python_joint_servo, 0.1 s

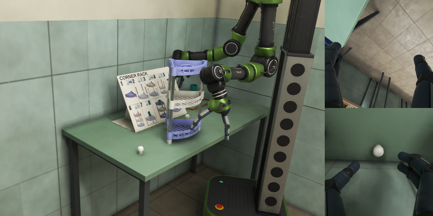R joints 7 11 69 -41 -85 -66, 524 -350 78, 14 -6 -99, 37 93 0, 69, tips 0 -44 145, 12 42 147, -12 42 146. L joints 50 -15 110 -27 -105 -44, 244 488 147, 22 24 -94, -97 -8 -25, 126, tips 0 75 145, 12 -74 147, -12 -74 147. Torso joints 734. Base. Camera 210 1671 660, 18 -92 -34, -98 -21 5
right.servo_j([0.116, 0.192, 1.206, -0.713, -1.489, -1.158])
right.gripper.move(0.069)
right.move_thumb(0.000, -0.044, 0.145)
right.move_index(0.012, 0.042, 0.147)
right.move_middle(-0.012, 0.042, 0.146)
left.servo_j([0.879, -0.260, 1.917, -0.465, -1.834, -0.772])
left.gripper.move(0.126)
left.move_thumb(0.000, 0.075, 0.145)
left.move_index(0.012, -0.074, 0.147)
left.move_middle(-0.012, -0.074, 0.147)
torso.move(0.734)
base.move(0.000, 0.000, 0.000)

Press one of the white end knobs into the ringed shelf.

right.servo_j([0.117, 0.205, 1.148, -0.716, -1.455, -1.129])
right.gripper.move(0.058)
right.move_thumb(0.000, -0.035, 0.145)
right.move_index(0.012, 0.034, 0.147)
right.move_middle(-0.012, 0.034, 0.146)
